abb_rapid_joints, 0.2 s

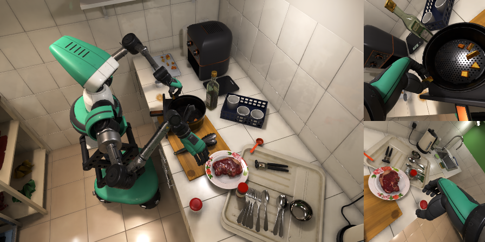R joints 121 93 -78 108 63 -109 58, 391 -532 262, -1 0 -100, 55 -84 0, 54, tips 15 12 124, 21 81 126, 4 81 126, -12 82 122, -27 84 109. L joints 124 9 -96 93 89 -95 86, 450 -57 172, -18 15 -97, -98 -14 16, 6, tips 15 -35 124, 24 -55 126, 7 -57 125, -10 -42 56, -22 -42 51. Torso joints 240. Base. Camera 171 -998 1123, 20 60 -77, 93 -36 -4
T_ROB_R: MoveAbsJ [121.0,92.6,-77.9,108.4,63.5,-109.3,58.2], vmax, fine, tool0;
T_ROB_R: g_MoveTo 54.2;
T_ROB_R: Set_thumb [15.3,12.1,124.3];
T_ROB_R: Set_index [20.8,81.3,125.7];
T_ROB_R: Set_middle [4.0,81.3,125.6];
T_ROB_R: Set_ring [-12.5,81.7,122.0];
T_ROB_R: Set_little [-27.4,84.2,109.1];
T_ROB_L: MoveAbsJ [124.2,8.6,-96.5,93.0,88.6,-95.2,86.0], vmax, fine, tool0;
T_ROB_L: g_MoveTo 6.3;
T_ROB_L: Set_thumb [14.8,-34.6,124.3];
T_ROB_L: Set_index [23.8,-55.3,125.6];
T_ROB_L: Set_middle [6.7,-56.6,125.1];
T_ROB_L: Set_ring [-9.8,-42.4,55.9];
T_ROB_L: Set_little [-22.0,-41.6,51.3];
Set_torso [240.2];
Set_base [0.0,0.0,0.0];

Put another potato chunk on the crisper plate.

T_ROB_R: MoveAbsJ [121.0,92.5,-78.0,108.4,63.5,-109.3,58.3], vmax, fine, tool0;
T_ROB_R: Set_thumb [15.3,12.2,124.4];
T_ROB_R: Set_index [20.8,81.2,125.7];
T_ROB_R: Set_ring [-12.5,81.8,122.0];
T_ROB_R: Set_little [-27.3,84.2,109.1];
T_ROB_L: MoveAbsJ [122.4,0.6,-97.5,86.6,88.7,-94.2,87.1], vmax, fine, tool0;
T_ROB_L: g_MoveTo 0.0;
T_ROB_L: Set_thumb [16.8,-46.9,120.5];
T_ROB_L: Set_index [22.3,-48.5,123.0];
T_ROB_L: Set_middle [6.2,-51.0,122.4];
T_ROB_L: Set_ring [-9.8,-42.6,55.6];
T_ROB_L: Set_little [-21.3,-40.7,52.2];
Set_base [0.0,0.1,0.0];
